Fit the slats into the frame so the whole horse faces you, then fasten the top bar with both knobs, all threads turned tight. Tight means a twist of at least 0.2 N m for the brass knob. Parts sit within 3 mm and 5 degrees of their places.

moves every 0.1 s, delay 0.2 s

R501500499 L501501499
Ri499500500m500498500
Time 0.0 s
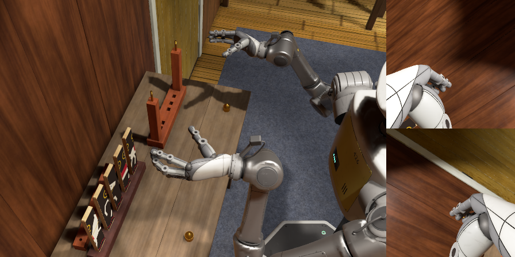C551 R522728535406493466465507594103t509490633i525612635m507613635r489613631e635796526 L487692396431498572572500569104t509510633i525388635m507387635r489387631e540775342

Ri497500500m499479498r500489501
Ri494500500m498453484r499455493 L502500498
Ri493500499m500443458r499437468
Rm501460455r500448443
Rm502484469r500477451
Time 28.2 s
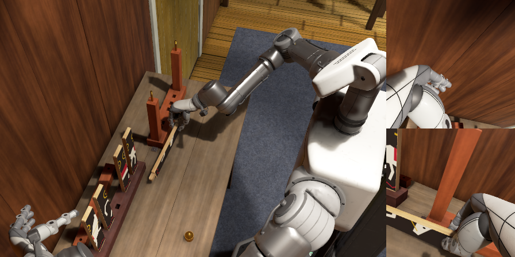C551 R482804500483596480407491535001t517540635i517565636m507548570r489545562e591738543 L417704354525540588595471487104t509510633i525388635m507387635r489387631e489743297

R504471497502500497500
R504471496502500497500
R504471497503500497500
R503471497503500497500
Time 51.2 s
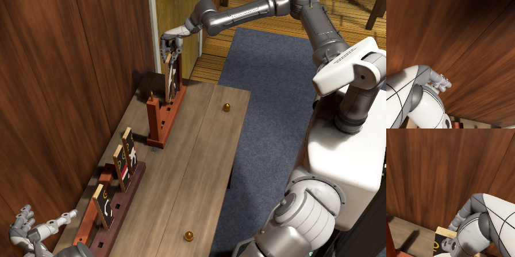C551 R475753541482590461404493527001t517538633i518561635m507549568r489547560e596697552 L417704354525540588595471487104t509510633i525388635m507387635r489387631e489743297

Rt504538480
R501501501t504538480
R501502502499501499500t504538480
R501503503499501498500t504538480
R501504504499501497500t504538480
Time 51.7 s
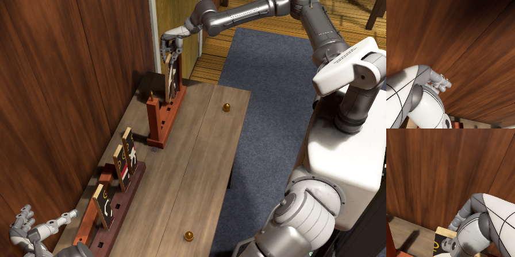C551 R475753541482590461404493527001t517538633i518561635m507549568r489547560e596697552 L417704354525540588595471487104t509510633i525388635m507387635r489387631e489743297

R501504504500502498500t504538480
R501505502500501499500t504538480
R502506500t504538480
R502506500t504538480
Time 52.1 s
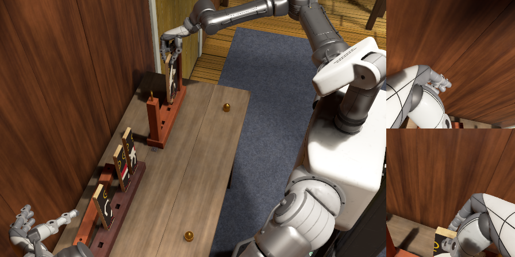C551 R475755543484590460404496529001t517538633i518561635m507549568r489547560e595697552 L417704354525540588595471487104t509510633i525388635m507387635r489387631e489743297

R501506500t504538480
R501506500t504538480
R501506499t504538480
R501505499t504538480
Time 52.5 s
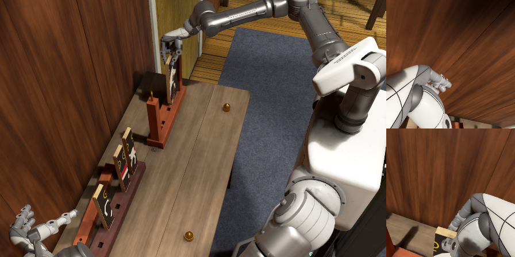C551 R475757543485591460404496529001t517538633i518561635m507549568r489547560e595698552 L417703354525540588595471487104t509510633i525388635m507387635r489387631e489743297

R501505499t504538480
R501506500t504538480
R501507500t504538480
R501507499t504538480
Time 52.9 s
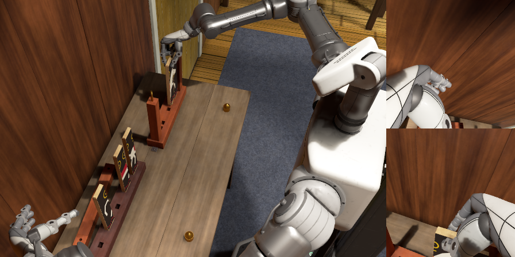C551 R475760543485591460404496529001t517538633i518561635m507549568r489547560e594700552 L417704354525540588595471487104t509510633i525388635m507387635r489387631e489743297

R501506499t504538480
Rt504538480
Rt504538480
Rt504538480
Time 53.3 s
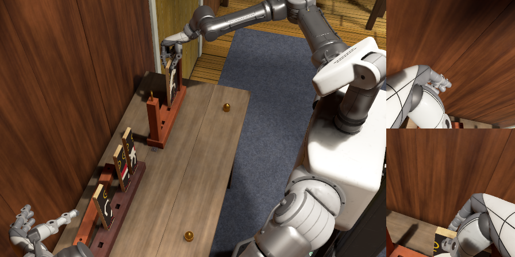C551 R475762543485591460404496529001t517538633i518561635m507549568r489547560e594701552 L417704354525540588595471487104t509510633i525388635m507387635r489387631e489743297

Rt504538480
R501501500t504533484i507466481
Rt501515495i502485494
R502500499t500500499i500501500
Rt500499500
hold
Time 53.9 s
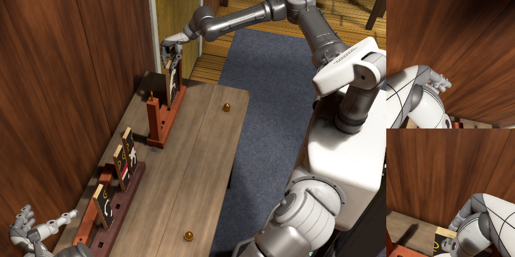C551 R475762543485591460404496529001t516537634i517561635m507549568r489547560e594701552 L417703354525540588595471487104t509510633i525388635m507387635r489387631e489743297

Ri500500499
Rt500499500i500502500
Rt499496500i499506500m500500502r500499502
Rt499492500i499511500m500499505r500497506
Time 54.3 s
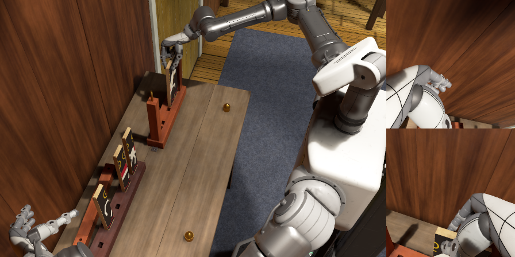C551 R475762543485591460404496529004t516535634i518563635m507549568r489547560e594701552 L417704354525540588595471487104t509510633i525388635m507387635r489387631e489743297

Rt499492500i499511500m500497506r500497507
Ri499507500m500499507r500498507
Rr500499505
Rm500501505
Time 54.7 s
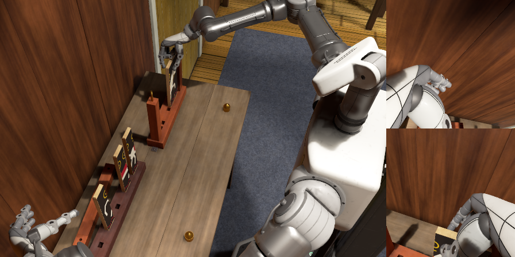C551 R475762543485591460404496529016t515528634i517573635m507547572r489544566e594701552 L417704354525540588595471487104t509510633i525388635m507387635r489387631e489743297

Rm500500502r500500502
R501500500m500500502
R501493500m500500502r500500502
R501484499
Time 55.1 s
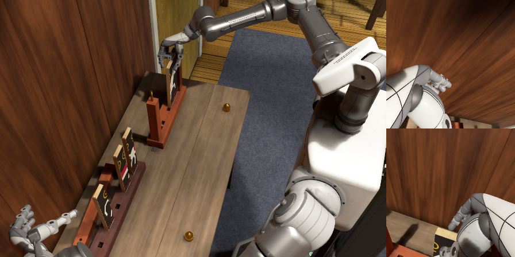C551 R475762543485591461404496529019t515526634i516576635m507547578r489543570e594701552 L417703354525540588595471487104t509510633i525388635m507387635r489387631e489743297

R502479488
R504480473r500500499
R506486460
R506494452e500496500
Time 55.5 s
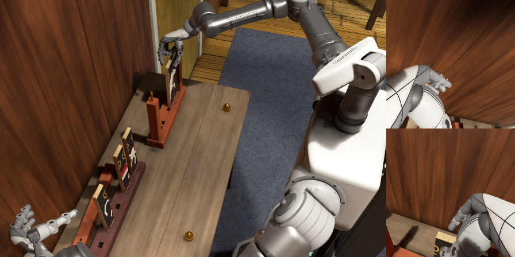C551 R475757541485591460404496529019t514526634i516576635m507547580r489543572e595698552 L417704354525540588595471487104t509510633i525388635m507387635r489387631e489743297

R506499447e497502500
R506499446
R507500446
R507500447499499500500
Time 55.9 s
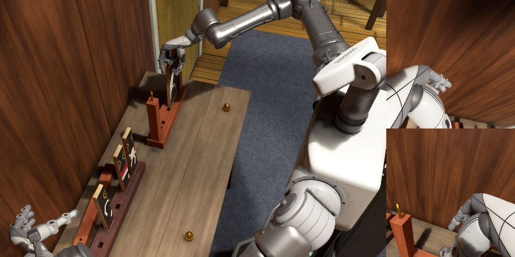C551 R477753523484591461404496529019t514525634i516576635m507547580r489543571e597697552 L417703354525540588595472487104t509510633i525388635m507387635r489387631e489743297

R504500446
R500500447
R494500448
R487500449e459516490
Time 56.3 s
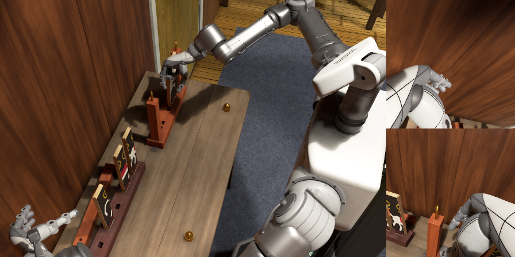C551 R479752500485591461404496529019t514525634i516576635m507547580r489543571e593704551 L417703354525540588595471487104t509510633i525388635m507387635r489387631e489743297

R481500451500499500500e454514487
R476499454e449512482
R471499457e449511479
R467499460
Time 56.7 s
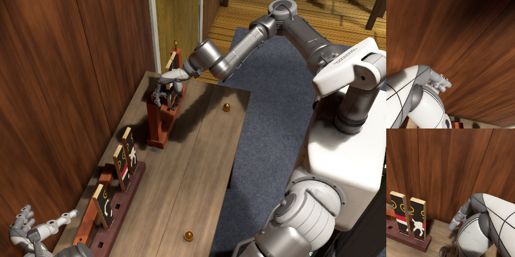C551 R474752479485591460404496528019t514525634i516576635m507547580r489543571e577711547 L417704354525540588595471487104t509510633i525388635m507387635r489387631e489743297

R465500462
R464499462
R465499463500499501500
R465499463e458500467
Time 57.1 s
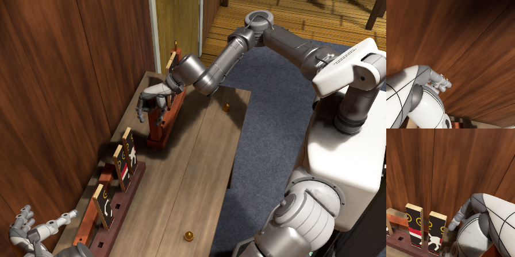C551 R460752461486591460404497528019t514525634i516576635m507547580r489543571e556716537 L417704354525540588595471487104t509510633i525388635m507387635r489387631e489743297

R467501465e462499467
R469504468e467500468
R477512477
R487520487
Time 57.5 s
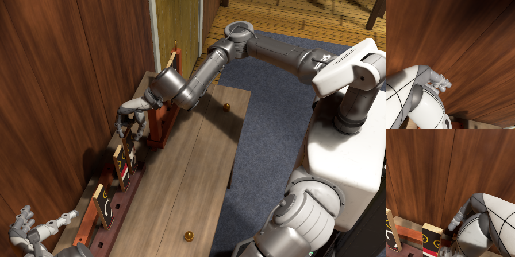C551 R445751445486591460404497527019t514525634i516576635m507547580r489543571e538717523 L417704354525540588595471487104t509510633i525388635m507387635r489387631e489743297

R495524495
R500522500
R502515501
R502506501
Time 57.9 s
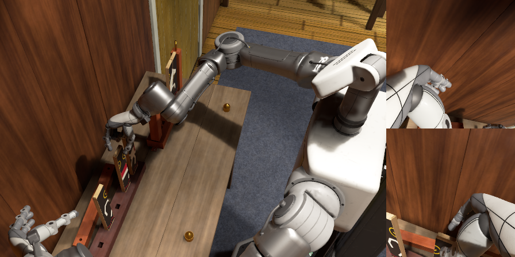C551 R438758438486591460404497527019t514525634i516576635m507547580r489543571e532722515 L417704354525540588595471487104t509510633i525388635m507387635r489387631e489743297

hold
hold
hold
hold
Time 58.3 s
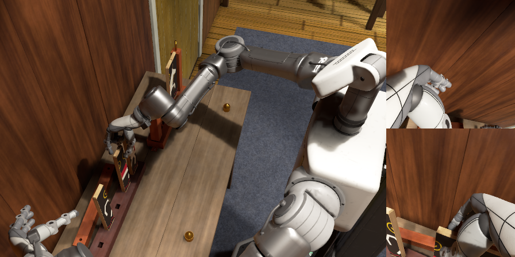C551 R438762438485591460404496527019t514525634i516576635m507547580r489543571e533724515 L417704354525540588595471487104t509510633i525388635m507387635r489387631e489743297

hold
R502500502
hold
hold
